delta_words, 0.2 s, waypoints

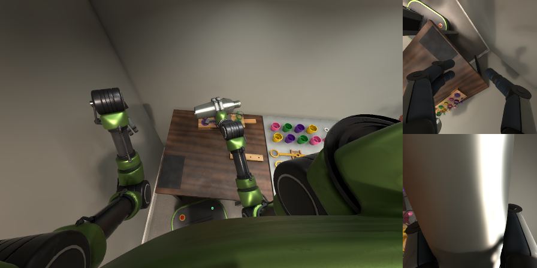R 68 595 533, -26 0 96, 0 -100 0, 35, tips 0 -36 143, 12 16 143, -12 17 143. L -328 562 364, -1 100 0, -66 -1 75, 56, tips 0 37 146, 12 -35 146, -12 -35 146. Base. Head -15 60. Camera 884, 0 87 50, 100 0 0

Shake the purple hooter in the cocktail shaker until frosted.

R left 72 up 1 near 26 tipnear 1 ccw 8 tipright 1 close 15t500536489i500475489m500470486 L left 4 down 1 near 1 tipaway 0 open 1t500500499i500499500m500499500 B500500500 E500500
